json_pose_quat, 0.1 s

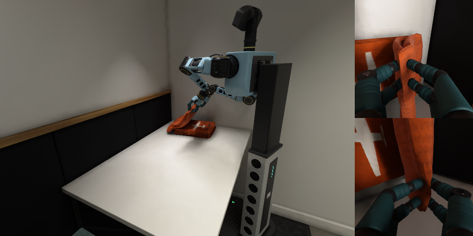R 592 -163 210, 60 25 -76, 71 28 65, 2, tips 17 7 126, 19 25 131, -19 24 130, -19 5 126. L 517 22 226, 56 31 -77, 68 36 64, 2, tips 19 -5 127, 19 -23 130, -19 -22 130, -19 -4 127. Base. Camera -487 991 606, 73 -61 -31, -65 -76 -3
{"right": {"position": [0.592, -0.163, 0.210], "rotation": [0.190, 0.526, 0.778, 0.286], "gripper": 0.002, "thumb": [0.017, 0.007, 0.126], "index": [0.019, 0.025, 0.131], "middle": [-0.019, 0.024, 0.130], "ring": [-0.019, 0.005, 0.126]}, "left": {"position": [0.517, 0.022, 0.226], "rotation": [0.174, 0.482, 0.807, 0.294], "gripper": 0.002, "thumb": [0.019, -0.005, 0.127], "index": [0.019, -0.023, 0.130], "middle": [-0.019, -0.022, 0.130], "ring": [-0.019, -0.004, 0.127]}, "base": [0.000, 0.000, 0.000]}

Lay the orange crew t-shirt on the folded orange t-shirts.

{"right": {"position": [0.583, -0.169, 0.202], "rotation": [0.188, 0.530, 0.779, 0.277], "gripper": 0.000, "thumb": [0.019, 0.029, 0.109], "index": [0.019, -0.020, 0.103], "middle": [-0.019, -0.020, 0.102], "ring": [-0.019, 0.037, 0.094]}, "left": {"position": [0.508, 0.017, 0.219], "rotation": [0.172, 0.487, 0.806, 0.289], "gripper": 0.000, "thumb": [0.018, -0.029, 0.107], "index": [0.019, 0.021, 0.103], "middle": [-0.019, 0.021, 0.103], "ring": [-0.019, -0.038, 0.093]}}
